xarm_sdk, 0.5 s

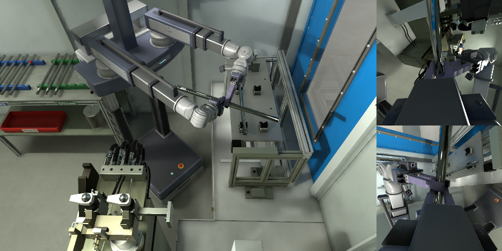R 605 58 453, -27 83 -48, 16 -46 -88, 22. L 626 58 452, 30 -82 -49, 17 -46 87, 22. Camera 1123 -561 1315, -48 38 -79, 68 73 -6
right.set_servo_cartesian([604.7, 57.9, 452.8, -118.9, -0.6, 18.4])
right.set_gripper_position(230)
left.set_servo_cartesian([626.2, 58.1, 451.9, 119.1, 0.3, 20.3])
left.set_gripper_position(230)

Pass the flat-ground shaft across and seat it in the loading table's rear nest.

right.set_servo_cartesian([605.6, 53.1, 455.9, -118.3, -0.8, 18.6])
right.set_gripper_position(485)
left.set_servo_cartesian([625.7, 57.5, 452.2, 119.3, 0.1, 20.3])
left.set_gripper_position(0)
